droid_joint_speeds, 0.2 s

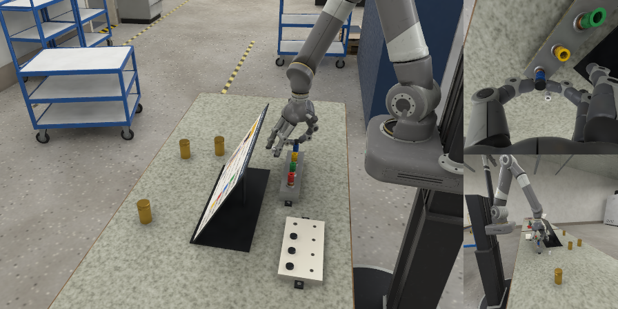R joints 28 18 11 138 -15 28 -57, 398 -105 100, 0 0 -100, 77 64 0, 17, tips 0 -23 157, 30 94 176, 0 18 159, -30 96 176. Torso joints 856. Base. Camera 232 1167 854, 26 -80 -54, -95 -30 -2

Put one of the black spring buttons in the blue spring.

[-0.03, 0.08, -0.03, 0.01, -0.01, -0.10, 0.06, 0.98, 0.000, 0.000, 0.000, 0.000, 0.000, 0.000, 0.000, 0.000, 0.000, 0.000, 0.000, 0.000, 0.000, 0.000, 0.000, 0.00]
